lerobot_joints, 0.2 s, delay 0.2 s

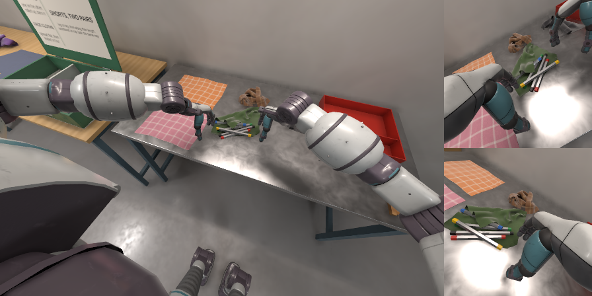R joints 72 30 -70 103 41 -71 57, 674 51 78, -17 13 -98, 96 26 -13, 90, tips 21 3 153, 30 113 155, 6 113 154. L joints 71 74 -78 123 49 -51 62, 563 297 84, -14 -18 -97, -99 2 14, 90, tips 21 -2 153, 30 -113 155, 6 -113 155. Torso joints 513. Base. Head 24 57. Camera 155 29 671, 49 22 -84, 41 -91 0
{"right_j1.pos": 71.7, "right_j2.pos": 29.7, "right_j3.pos": -70.3, "right_j4.pos": 103.2, "right_j5.pos": 41.3, "right_j6.pos": -71.5, "right_j7.pos": 57.0, "right_grip.pos": 75, "right_thumb_x.pos": 21.0, "right_thumb_y.pos": 3.1, "right_thumb_z.pos": 153.2, "right_index_x.pos": 29.9, "right_index_y.pos": 113.1, "right_index_z.pos": 154.6, "right_middle_x.pos": 6.0, "right_middle_y.pos": 112.9, "right_middle_z.pos": 154.3, "left_j1.pos": 71.5, "left_j2.pos": 74.4, "left_j3.pos": -77.7, "left_j4.pos": 122.7, "left_j5.pos": 48.7, "left_j6.pos": -51.0, "left_j7.pos": 61.9, "left_grip.pos": 76, "left_thumb_x.pos": 21.5, "left_thumb_y.pos": -2.3, "left_thumb_z.pos": 152.9, "left_index_x.pos": 30.0, "left_index_y.pos": -113.1, "left_index_z.pos": 154.8, "left_middle_x.pos": 5.8, "left_middle_y.pos": -113.2, "left_middle_z.pos": 154.7, "t1.pos": 513.2, "forward.pos": 0.0, "left.pos": 0.0, "turn_left.pos": 0.0, "pan.pos": 24.1, "tilt.pos": 57.4}

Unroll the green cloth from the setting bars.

{"right_j1.pos": 71.7, "right_j2.pos": 28.9, "right_j3.pos": -72.0, "right_j4.pos": 103.4, "right_j5.pos": 37.0, "right_j6.pos": -73.0, "right_j7.pos": 58.0, "right_grip.pos": 75, "right_thumb_x.pos": 21.1, "right_thumb_y.pos": 3.4, "right_thumb_z.pos": 153.2, "right_index_x.pos": 29.8, "right_index_y.pos": 112.6, "right_index_z.pos": 154.5, "right_middle_x.pos": 6.1, "right_middle_y.pos": 112.9, "right_middle_z.pos": 154.3, "left_j1.pos": 70.5, "left_j2.pos": 73.7, "left_j3.pos": -78.4, "left_j4.pos": 123.2, "left_j5.pos": 43.4, "left_j6.pos": -51.9, "left_j7.pos": 61.6, "left_grip.pos": 76, "left_thumb_x.pos": 21.2, "left_thumb_y.pos": -2.7, "left_thumb_z.pos": 153.1, "left_index_x.pos": 30.1, "left_index_y.pos": -113.1, "left_index_z.pos": 154.5, "left_middle_x.pos": 5.9, "left_middle_y.pos": -113.8, "left_middle_z.pos": 154.2, "t1.pos": 513.2, "forward.pos": 0.0, "left.pos": 0.0, "turn_left.pos": 0.0, "pan.pos": 24.0, "tilt.pos": 57.3}
